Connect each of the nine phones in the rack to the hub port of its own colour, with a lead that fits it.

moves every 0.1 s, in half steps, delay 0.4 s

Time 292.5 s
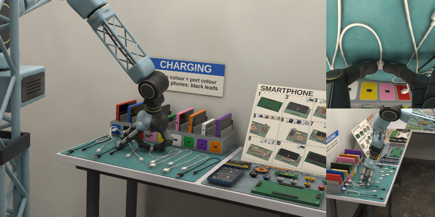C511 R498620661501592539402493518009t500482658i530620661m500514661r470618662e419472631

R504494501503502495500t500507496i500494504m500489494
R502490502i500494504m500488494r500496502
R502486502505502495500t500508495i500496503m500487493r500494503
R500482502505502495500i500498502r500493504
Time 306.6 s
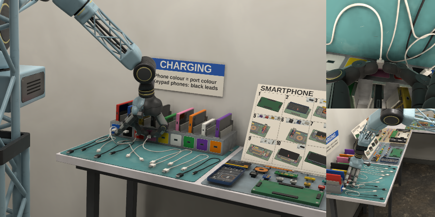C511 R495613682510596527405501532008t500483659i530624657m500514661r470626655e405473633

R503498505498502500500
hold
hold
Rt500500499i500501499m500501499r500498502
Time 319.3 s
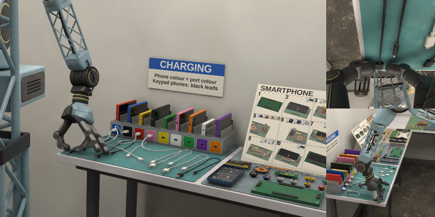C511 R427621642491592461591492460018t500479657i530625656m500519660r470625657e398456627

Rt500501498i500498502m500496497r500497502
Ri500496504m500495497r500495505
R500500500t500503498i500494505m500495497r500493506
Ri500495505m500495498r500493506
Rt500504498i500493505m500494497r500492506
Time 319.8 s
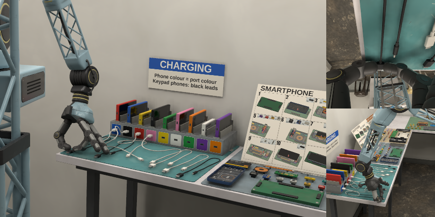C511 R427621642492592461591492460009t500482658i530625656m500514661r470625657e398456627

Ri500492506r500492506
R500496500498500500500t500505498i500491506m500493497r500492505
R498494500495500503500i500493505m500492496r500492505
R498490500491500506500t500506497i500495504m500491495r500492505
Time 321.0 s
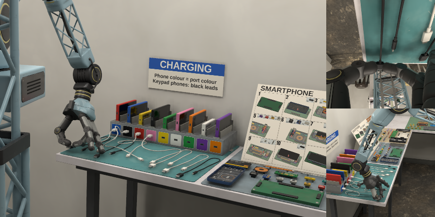C511 R427615642488587452592491461009t500482658i530609670m500514660r470600674e399458628

hold
hold
R502486502t500506497i500507496m500491495r500503498
R509470502t500509495m500486492r500503499
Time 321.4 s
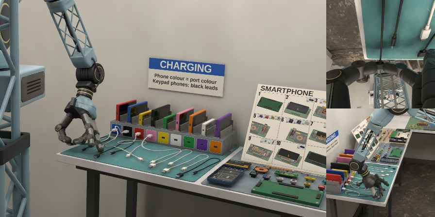C511 R427614642486585448592492461009t500482658i530604673m500514660r470598675e400458628

R521460504505492505500t500510494i500504497m500484491r500501500
R534462507510480510500i500499500r500497501
R543470509516462517500t500512494i500496503m500482490
R547478509523450524500t500514492i500494503m500479487r500497501
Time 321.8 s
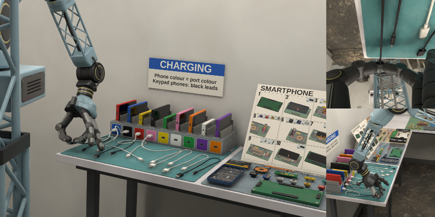C511 R428611642486585448592492461009t500482658i530608670m500514660r470599674e400456627

R548484506526444525500m500478486
R551486508527440523500t500515491i500499500m500477485r500501500
R549490508526440519500i500498501m500476485r500502499
R547492509526440517500t500516490i500497501m500476484r500503499
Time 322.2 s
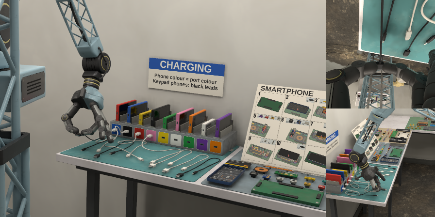C511 R435605644488588454598504481008t500482658i530607670m500513660r470596675e405450624

R549494508526438515500t500517490i500497501m500475484r500504498
R549494510526436515500t500517489m500474483
R549496508523436512500t500518489m500473482
R549496508522436510500
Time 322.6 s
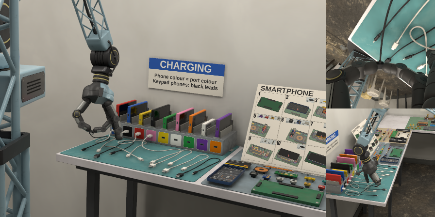C511 R447602646491595469592520534008t500482659i530602673m500513661r470598675e422440615

R549498508524436507500t500519488m500472481
R549500508524436505500i500499501m500471480r500499501
R549500508523434501500
R549500508522434499500t500520486i500498501m500470478r500498501
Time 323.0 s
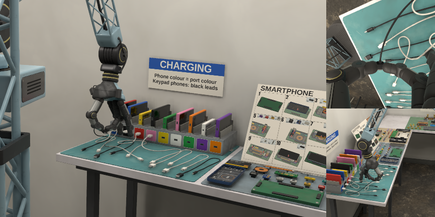C511 R457602648494598482563517576008t500482659i530600673m500513661r470601673e435435607

R549500508522434497500
R551500510521436493500t500521486i500498501m500469477r500498501
R549500510519436492500
R547502510518434490500t500522485i500498501m500468476r500498501
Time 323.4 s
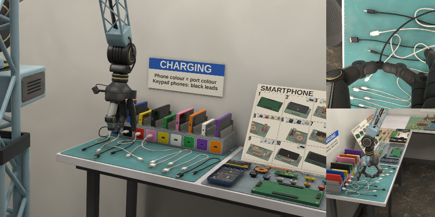C511 R467602650498600495524505597008t500482659i530600674m500513661r470600674e446433601

R549502510520434488500
R549504510519436486500i500497501m500467475r500497501
R550504514519438484500
R550506516517438482500
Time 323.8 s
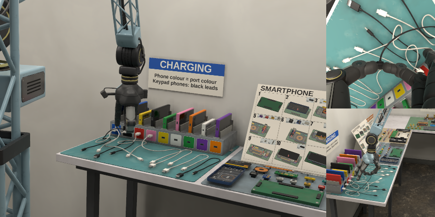C511 R478602653501599511468490594008t500483659i530598675m500514661r470598675e461433590

R550506516516438478500
R551506518515440476500
R546508523514450479500
R544510525511462483500
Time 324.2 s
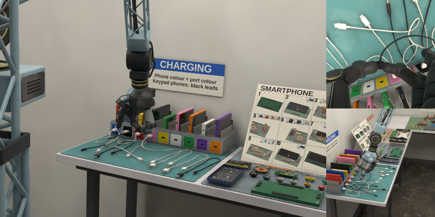C511 R489603656504597525427486567008t500483659i530595676m500514661r470595676e473437583

R536510527506480491500
R525510523
R514506518t500521486i500499501m500469477r500499501
Rt500518488i500496502m500473482r500496502
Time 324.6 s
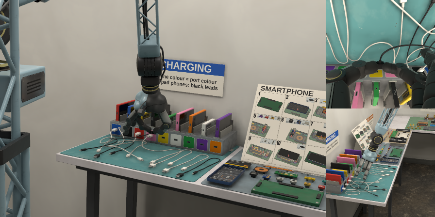C511 R500605661507593536406494533008t500483659i530595676m500514661r470595676e480442579

R500498500502500500500t500514491i500493503m500478486r500492503
R500498498t500511493i500495502m500482490r500495502
Ri500499500r500499500
Ri500503499r500503499
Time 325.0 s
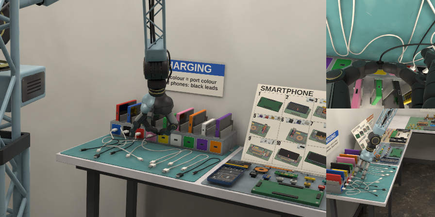C511 R503606665507593537405495530008t500483659i530594677m500514661r470594677e483445579

Ri500504498r500504498
hold
hold
Ri500502499m500482489r500502499
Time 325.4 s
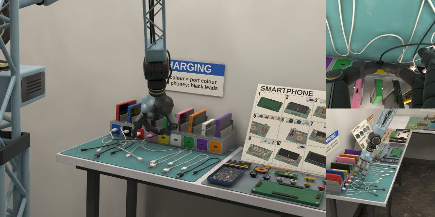C511 R503606664507592538405495530008t500483659i530590678m500514661r470590678e483445579

Ri500515493r500514493
Ri500519489r500519489
Ri500519489r500519489
Ri500518487r500517488
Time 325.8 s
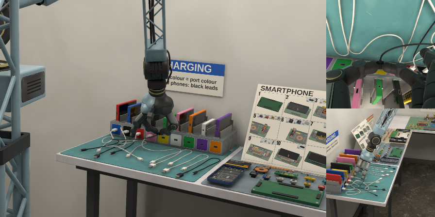C511 R503606664507592538405495530008t500483659i530593677m500514661r470593677e483445579

Ri500513490r500512491
Ri500511491r500510493
hold
Rr500505496
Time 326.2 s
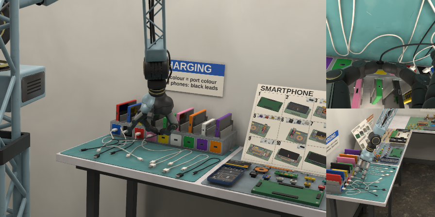C511 R503606664507592538405495530008t500483659i530613666m500514661r470612666e483445579

hold
hold
R499506504
R500514508
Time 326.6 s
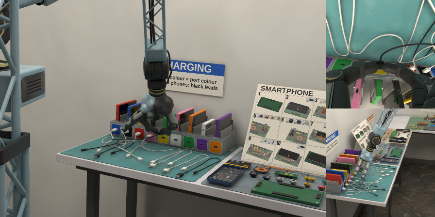C511 R503606664507592538405495530008t500483659i530626656m500514661r470625657e483445579

R501522512498502498500
R499526516498504498500
R501528522
R505524522500502500500
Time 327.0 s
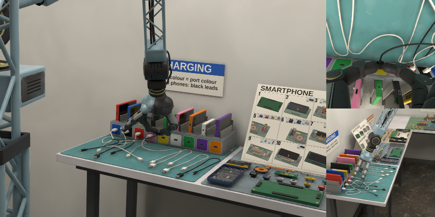C511 R503607665507592538405495530008t500483659i530626655m500514661r470625657e483446579

R506516517500502500500
R503508514500502498500
R502504508500502498500
R501500504
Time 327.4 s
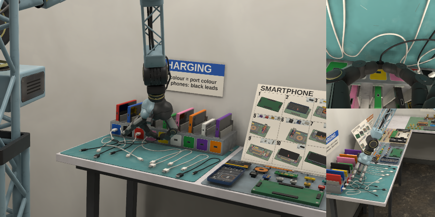C511 R504613669508593537405496532008t500483659i530626655m500514661r470625657e482451585

hold
hold
hold
R503498504
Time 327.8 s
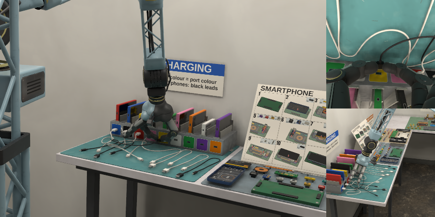C511 R505615671509593536406496533008t500483659i530626655m500514661r470625657e481453588

R506496509
R506494511
R504496507500500502500
R501498506
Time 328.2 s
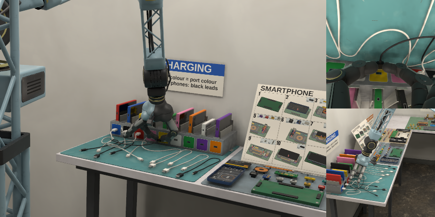C511 R505614672509593536406497533008t500483659i530626655m500514661r470625657e481453588

R503500505
R501502506
R501502504
R501500504
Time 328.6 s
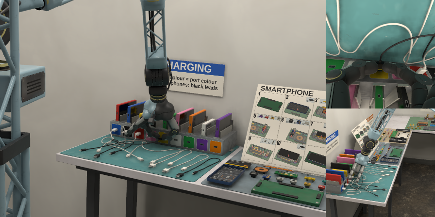C511 R506614673509593536406496533008t500483659i530626655m500514661r470625657e483454586

R501500504
hold
R501498504
R503498504498500500500
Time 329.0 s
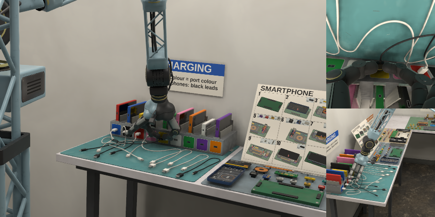C511 R506614674509593536406496533008t500483659i530626655m500514661r470625657e484455586

R503498505
hold
hold
hold
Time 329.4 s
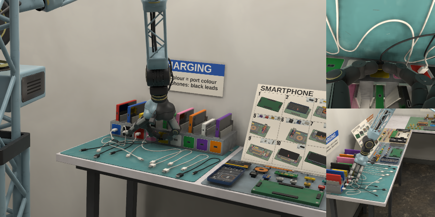C511 R506614675508593536406496533008t500483659i530626655m500514661r470625657e484455586

hold
hold
hold
hold
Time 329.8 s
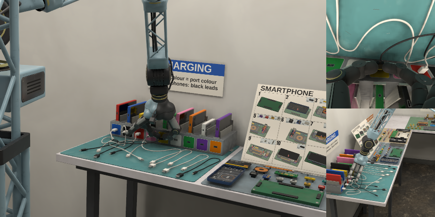C511 R506614675508593535406496533008t500483659i530626655m500514661r470625657e485456586

hold
hold
hold
hold
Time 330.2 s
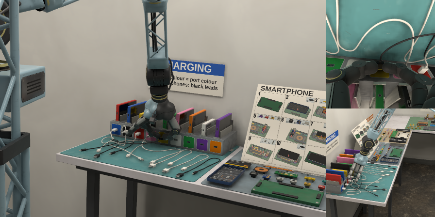C511 R506614675508593535406496533008t500483659i530626655m500514661r470625657e485456586

hold
hold
hold
hold
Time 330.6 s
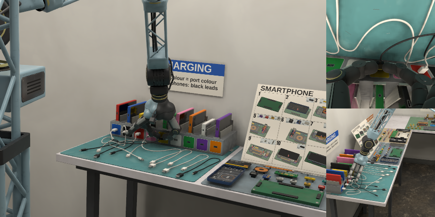C511 R506614675508593535406496533008t500483659i530626655m500514661r470625657e485456586

hold
hold
hold
hold
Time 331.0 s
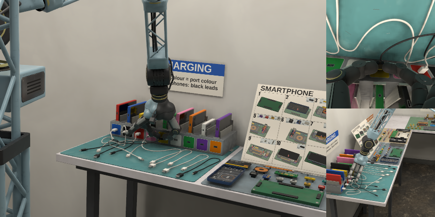C511 R506614675508593535406496533008t500483659i530626655m500514661r470625657e485456586

hold
R503498504498500500500
R503498504495500503500
R503496504495502503500
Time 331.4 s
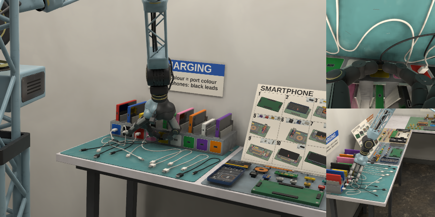C511 R506614675508593535406496533008t500483659i530626655m500514661r470625657e485456586

R503496504495502503500
hold
R503500504r500506494
hold
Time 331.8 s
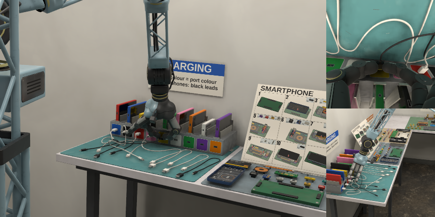C511 R506614675507594533406495533008t500483659i530626655m500514661r470625657e486457585

R503500504502502500500r500506494
R503500504504502499500r500502497
Rr500498502
R503500505504500499500r500497503
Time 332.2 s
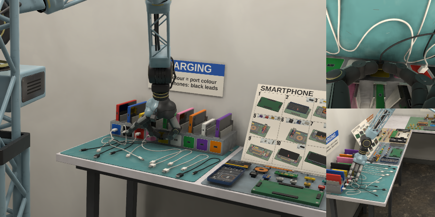C511 R506613675506595531406495534008t500483659i530626655m500514661r470628654e488458584

hold
hold
hold
hold
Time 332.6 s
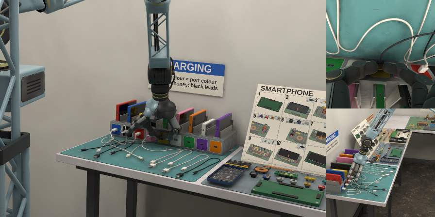C511 R506613675507594533406495534008t500483659i530626655m500514661r470628653e487457584

hold
hold
hold
hold
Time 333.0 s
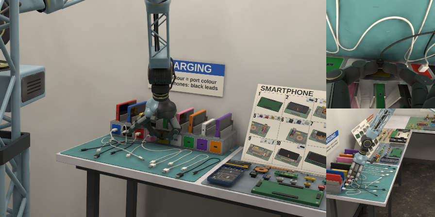C511 R507613676506594534406494533008t500483659i530626655m500514661r470628654e487457584

hold
hold
hold
hold
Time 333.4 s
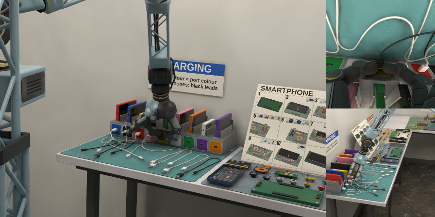C511 R507613676506594534406494533008t500483659i530626655m500514661r470628654e487457584

hold
hold
hold
hold
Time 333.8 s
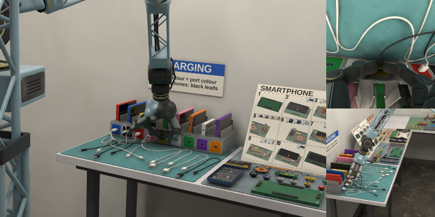C511 R507613676506594534406494533008t500483659i530626655m500514661r470628654e487457584

hold
hold
hold
hold
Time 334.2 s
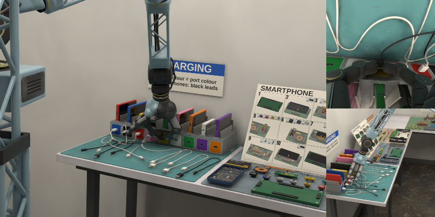C511 R507613676506594534406494533008t500483659i530626655m500514661r470628654e487457584

R500502500502502498500
R500502500503502495500
hold
R500502502501500496500r500497502
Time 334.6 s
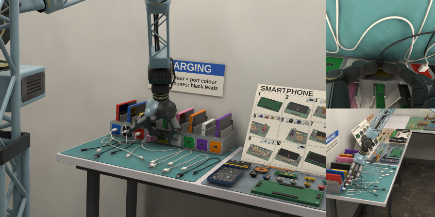C511 R507613676506594534406494533008t500483659i530626655m500514661r470628654e487457584

R502502502501500496500r500496504
Rr500495505
R500502502500500498500r500495505
R503502504
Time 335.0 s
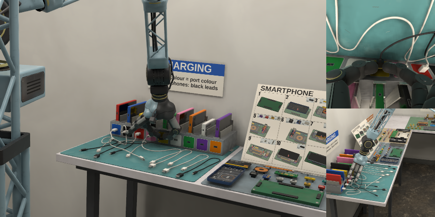C511 R506614676509593536406496534008t500483659i530626655m500514661r470627654e484456587

Rr500502498
hold
hold
hold
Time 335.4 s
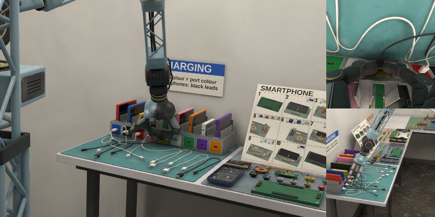C511 R507614676510593536406497533008t500483659i530626655m500514661r470624657e482455588

R500502502
hold
hold
R500500502
